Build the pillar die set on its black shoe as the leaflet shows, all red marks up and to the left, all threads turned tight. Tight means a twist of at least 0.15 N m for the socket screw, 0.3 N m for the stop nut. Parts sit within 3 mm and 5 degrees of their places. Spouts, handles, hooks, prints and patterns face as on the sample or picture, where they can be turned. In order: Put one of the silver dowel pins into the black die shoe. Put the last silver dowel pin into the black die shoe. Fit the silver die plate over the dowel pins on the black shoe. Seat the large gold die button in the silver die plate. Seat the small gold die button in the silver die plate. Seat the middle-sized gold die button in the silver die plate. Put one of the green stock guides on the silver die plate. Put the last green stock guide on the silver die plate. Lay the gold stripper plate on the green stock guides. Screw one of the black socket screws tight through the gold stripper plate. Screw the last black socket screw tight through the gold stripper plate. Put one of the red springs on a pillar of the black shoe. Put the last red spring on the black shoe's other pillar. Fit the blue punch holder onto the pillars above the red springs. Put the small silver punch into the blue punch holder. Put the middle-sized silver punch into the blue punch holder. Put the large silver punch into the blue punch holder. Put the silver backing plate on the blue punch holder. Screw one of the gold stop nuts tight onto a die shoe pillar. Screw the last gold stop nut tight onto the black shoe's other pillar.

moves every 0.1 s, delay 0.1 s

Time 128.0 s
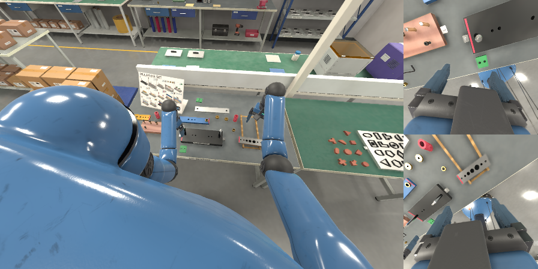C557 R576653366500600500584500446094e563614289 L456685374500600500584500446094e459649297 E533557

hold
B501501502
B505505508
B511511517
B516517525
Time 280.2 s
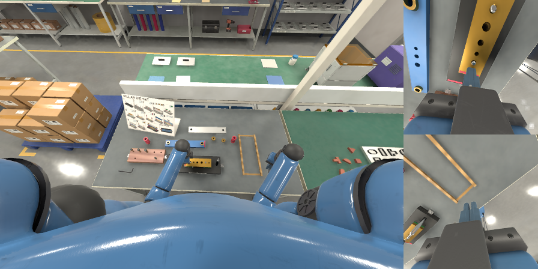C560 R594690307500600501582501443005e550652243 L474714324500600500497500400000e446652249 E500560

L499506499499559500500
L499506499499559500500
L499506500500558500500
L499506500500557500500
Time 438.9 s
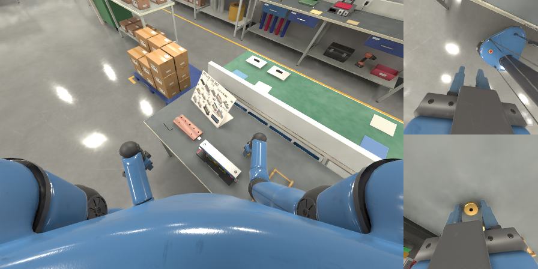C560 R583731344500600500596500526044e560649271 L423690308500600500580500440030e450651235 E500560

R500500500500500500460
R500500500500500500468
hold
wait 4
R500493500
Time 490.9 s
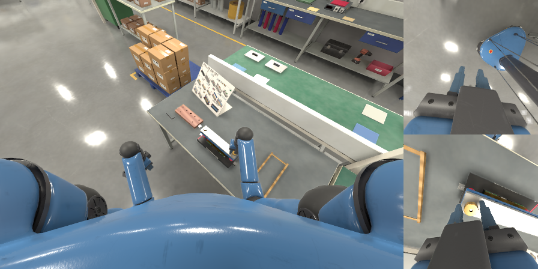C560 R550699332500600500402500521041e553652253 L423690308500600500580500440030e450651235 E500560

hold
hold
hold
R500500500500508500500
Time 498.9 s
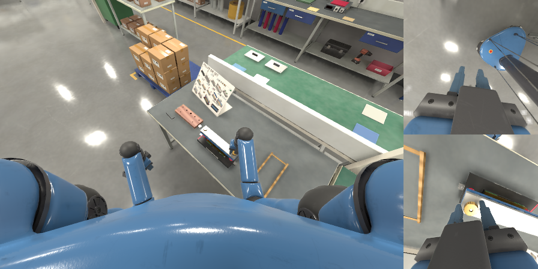C560 R550699332500600500402500521035e553652253 L423690308500600500580500440030e450651235 E500560

hold
hold
R500500499500502500500
R500500499500514500500
R500501499500529500500
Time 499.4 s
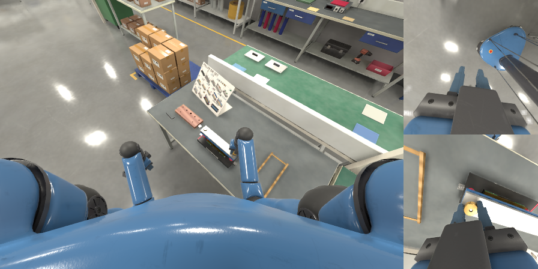C560 R550699332500600500403500522031e553652253 L423690308500600500580500440030e450651235 E500560

R500501499500543499500
R500501499500553499500
R500501499500556500500
R500501500500557500500
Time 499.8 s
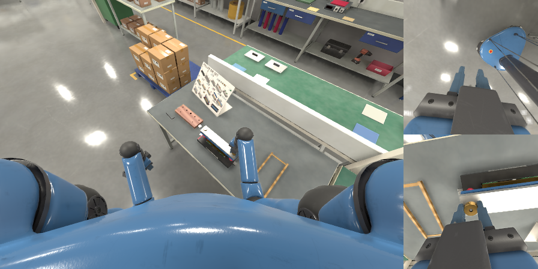C560 R550699332500600500433500574031e553652253 L423690308500600500580500440030e449651235 E500560

R500501500500558500500
R500501500499557500500
R500501500499557500500
R500501500499557500500
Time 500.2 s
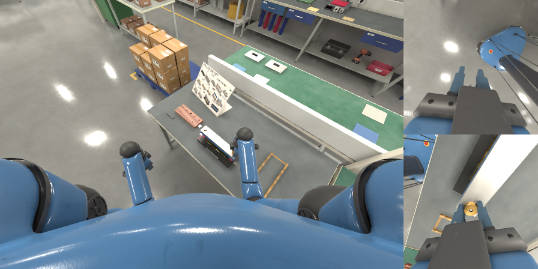C560 R550699332500600500514500599031e553652253 L423690308500600500580500440030e450651235 E500560

R500501500499558500500
R500501500499558500500
R500501500499557500500
R500501500499557500500
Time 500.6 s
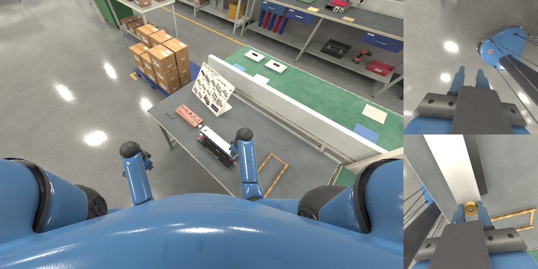C560 R550699332500600500585500552031e553652253 L423690308500600500580500440030e450651235 E500560

R500501500500557500500
R500501500500558500500
R500501500500558500500
R501501500500557500500
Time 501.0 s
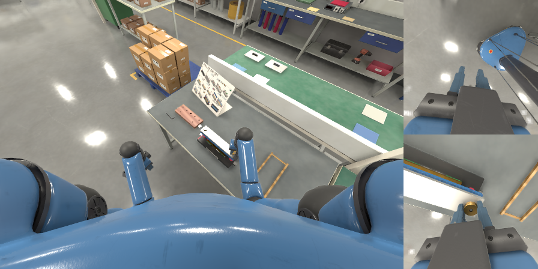C560 R550699332500600500591500458031e553652253 L423690308500600500580500440030e450651235 E500560

R501501500500557500500
R501501500500558500500
R501501500500558500500
R501501500500557500500
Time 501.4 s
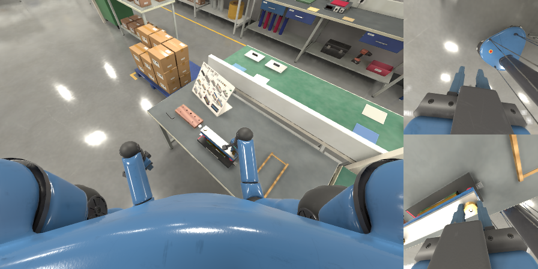C560 R550699332500600500525500403031e553652253 L423690308500600500580500440030e450651235 E500560

R501501500500557500500
R501501500500558500500
R501501500500558500500
R501501500500556500500
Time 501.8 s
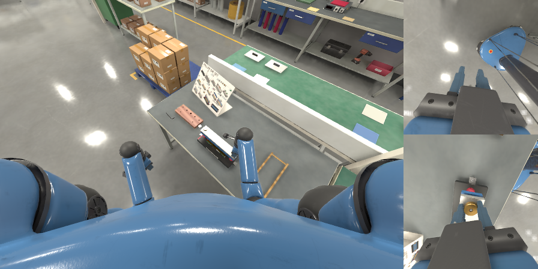C560 R550699332500600500451500413031e553652253 L423690308500600500580500440030e450651235 E500560

R501501500500548500500
R501501499500537500500
R501501499500521500500
hold
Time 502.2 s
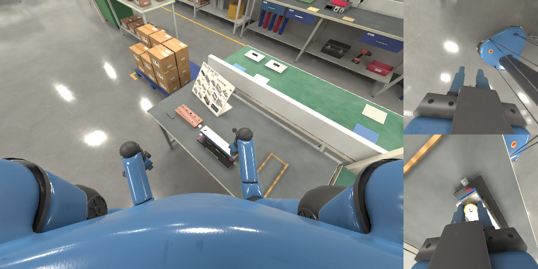C560 R550699332500600500406500467031e553652253 L423690308500600500580500440030e450651235 E500560

hold
R501501499500499500510
hold
hold
hold
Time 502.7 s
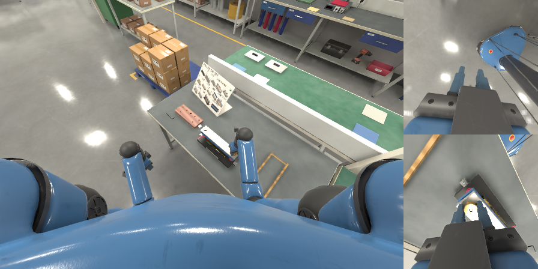C560 R550699332500600500404500473031e553652253 L423690308500600500580500440030e450651235 E500560

R500500500500500500500
hold
R500499501500497500500
R500499500500485500500
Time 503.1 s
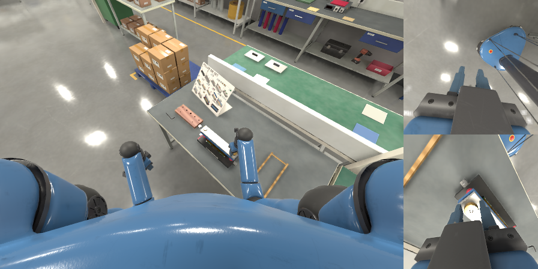C560 R550699332500600500404500473041e553652253 L423690308500600500580500440030e449651235 E500560

R500500500500472500500
R500500500500459500500
R500499500500450500500
R500499500500446500500
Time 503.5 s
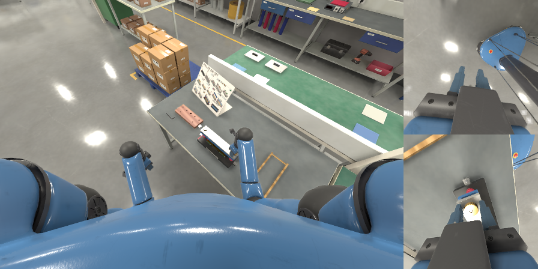C560 R550699332500600500429500430041e553652253 L423690308500600500580500440030e450651235 E500560

R500500500500445500500
R500500500500445500500
R500500500500445500500
R500500500500445500500
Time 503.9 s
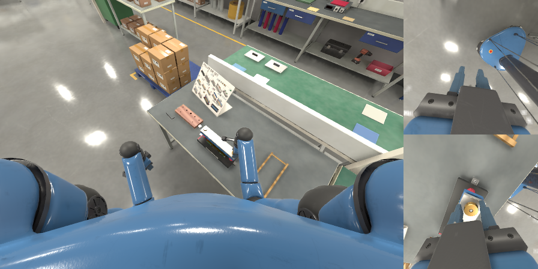C560 R550699332500600500505500400041e553652253 L423690308500600500580500440030e450651235 E500560

R500500499499445500500
R500500499499445500500
R500500500500446501500
R500500500500454501500
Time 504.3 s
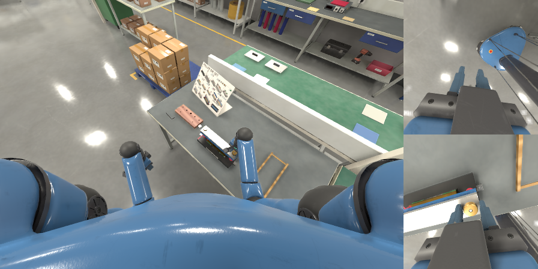C560 R550699332500600500571499429041e553652253 L423690308500600500580500440030e450651235 E500560

R500499500500465500500
R500499500500480500500
hold
R500500500
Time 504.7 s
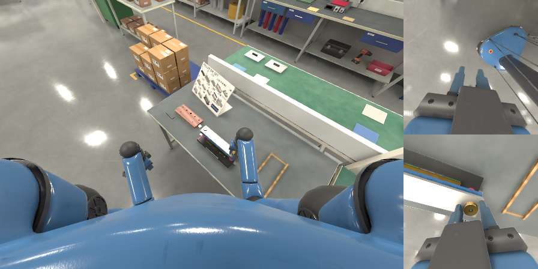C560 R550699332500600500597500475041e553652253 L423690308500600500580500440030e450651235 E500560

hold
R500500500500500500460
hold
hold
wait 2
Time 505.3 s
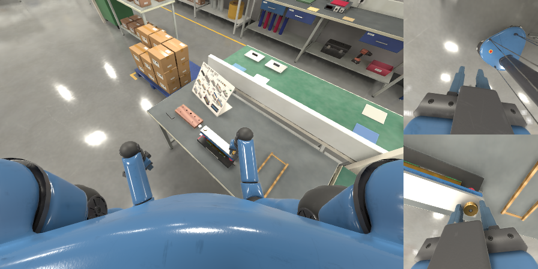C560 R550699332500600500597500476032e553652253 L423690308500600500580500440030e450651235 E500560

hold
R500500500500502499500
R500500500500514499500
R500500500500528500500
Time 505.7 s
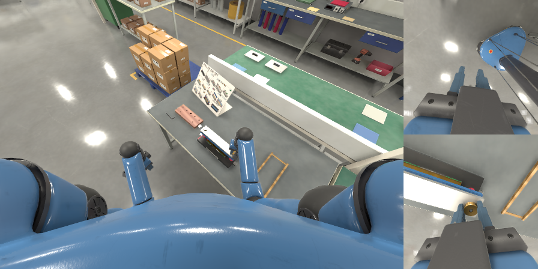C560 R550699332500600500596500472031e553652253 L423690308500600500580500440030e450651235 E500560

R501500500500541500500
R501500500500551500500
R500500500500555499500
R500500500500555499500
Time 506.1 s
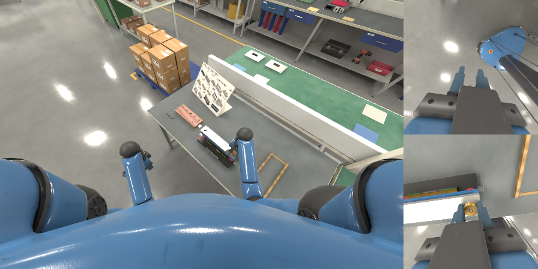C560 R550699332500600500566500425031e553652253 L423690308500600500580500440030e450651235 E500560

R500500500500555500500
R501500500500556500500
R500500500500555500500
R500500500500554500500
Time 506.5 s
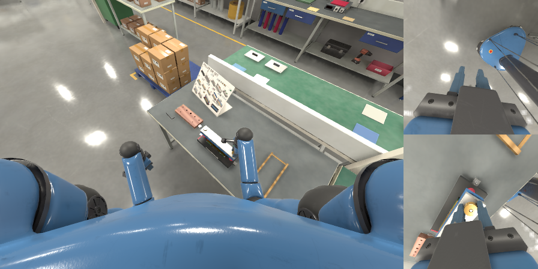C560 R550699332500600500488500401031e553652253 L423690308500600500580500440030e450651235 E500560

R501500500500548500500
R501500500500538500500
R500500500500522500500
hold
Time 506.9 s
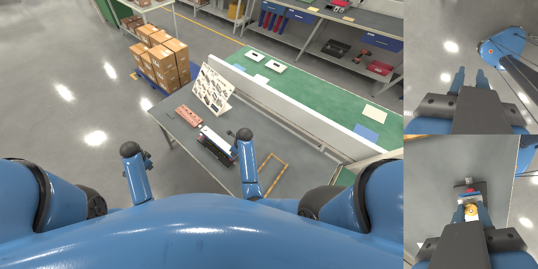C560 R550699332500600500428500430031e553652253 L423690308500600500580500440030e450651235 E500560

hold
R500500500500513500500
R500500500500523500500
R500500500500517500500
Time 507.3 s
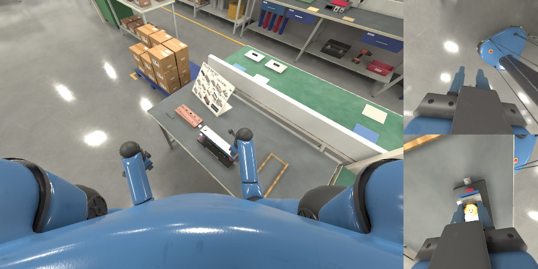C560 R550699332500600500420500440031e553652253 L423690308500600500580500440030e450651235 E500560

hold
hold
R500500500500513500500
R500500500500522500500
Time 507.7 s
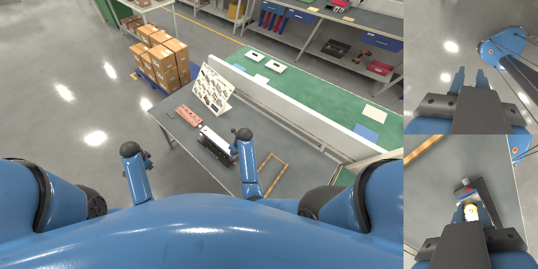C560 R550699332500600500412500452031e553652253 L423690308500600500580500440030e450651235 E500560

R501500500500516500500
R501500500500507500500
hold
hold
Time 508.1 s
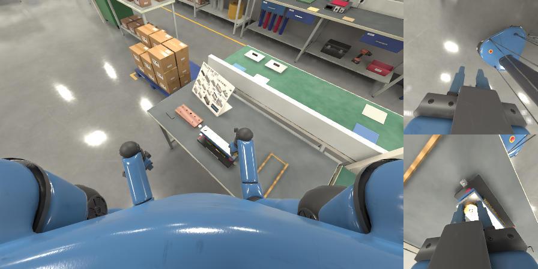C560 R550700332500600500404500471031e553652253 L423690308500600500580500440030e450651235 E500560

R500500500500501500514
hold
hold
hold
hold
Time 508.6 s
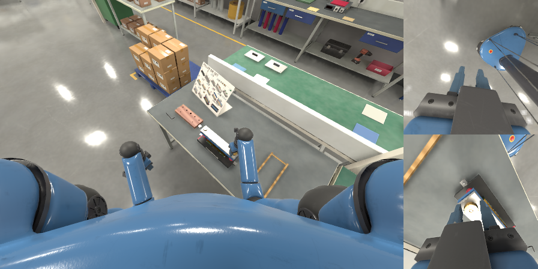C560 R550700332500600500404500472045e553652253 L423690308500600500580500440030e449651235 E500560

hold
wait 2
R500493500
R500486500
R501479500501498500500
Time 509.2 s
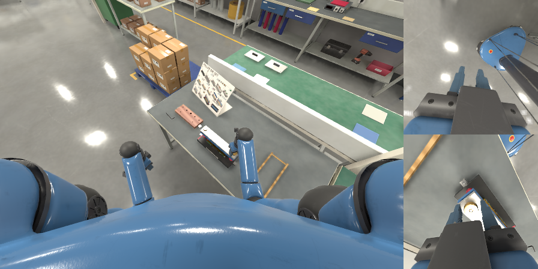C560 R550697332500600500404500472045e553652253 L423690308500600500580500440030e450651235 E500560

R503475499503494500500
R510476496505488499500
R518481491507482498500
R529486485507475497500
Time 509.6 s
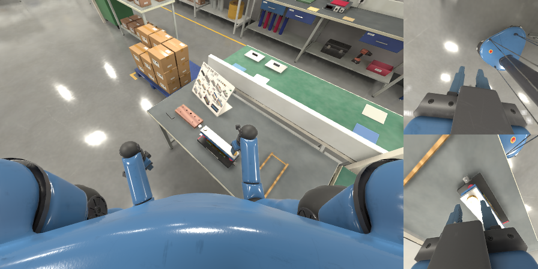C560 R552689331500600505407502463045e553652251 L423690308500600500580500440030e450651235 E500560

R539490479505470495500
R545494475502467494500
R547498473500465493500
R548502473497465493500
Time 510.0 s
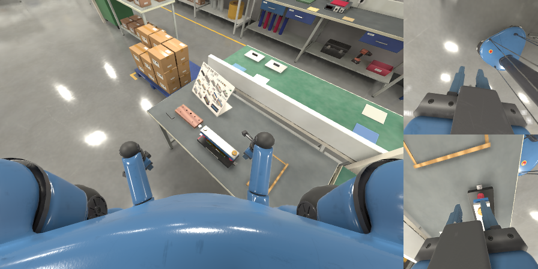C560 R571684322502599513437512423045e551652240 L423690308500600500580500440030e449651235 E500560

R547505473494465494500
R542508475492468497500
R535510478491472500500
R522511485492480502500
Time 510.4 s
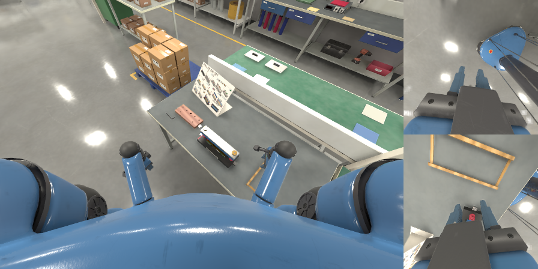C560 R588685311503600508478509403045e549652240 L423690308500600500580500440030e450651235 E500560

R511510492494488502500
R504506497
R501502499499499500500
hold
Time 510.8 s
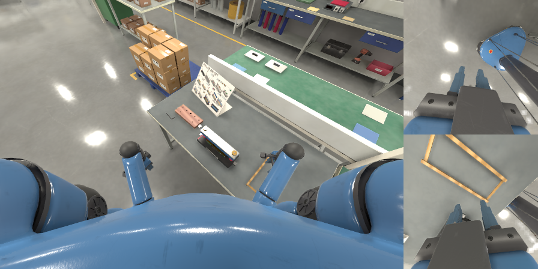C560 R594689307500600500499500400045e550652244 L423690308500600500580500440030e449651235 E500560

hold
hold
hold
hold
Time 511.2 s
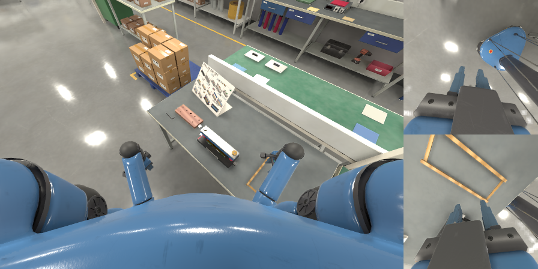C560 R595690307500600500499500400045e551652244 L423690308500600500580500440030e450651235 E500560

hold
hold
hold
hold
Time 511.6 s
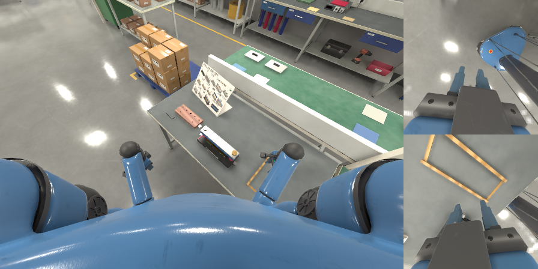C560 R595690307500600500499500400045e551652244 L423690308500600500580500440030e450651235 E500560

hold
hold
hold
hold
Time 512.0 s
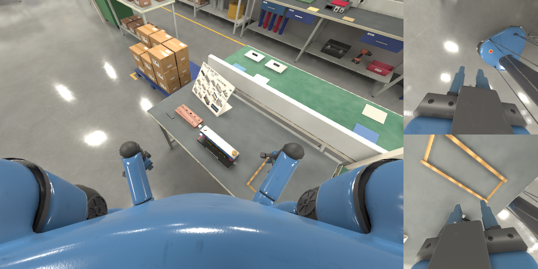C560 R595690307500600500499500400045e551652244 L423690308500600500580500440030e450651235 E500560

done
